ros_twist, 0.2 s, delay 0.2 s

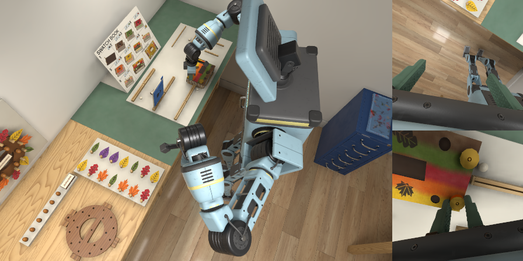R 382 -352 864, 0 0 -100, -20 98 0, 25. L 283 320 1229, 0 0 -100, 0 -100 0, 110. Base. Camera 260 647 2120, 2 -46 -89, -98 -16 6

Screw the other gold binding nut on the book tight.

right_twist: {linear: {x: 0.000, y: -0.004, z: 0.000}, angular: {x: 0.00, y: 0.00, z: -2.11}}
right_gripper: {position: 0.000}
left_twist: {linear: {x: 0.000, y: 0.000, z: 0.000}, angular: {x: 0.00, y: 0.00, z: 0.00}}
left_gripper: {position: 0.110}
cmd_vel: {linear: {x: 0.000, y: 0.000}, angular: {z: 0.00}}
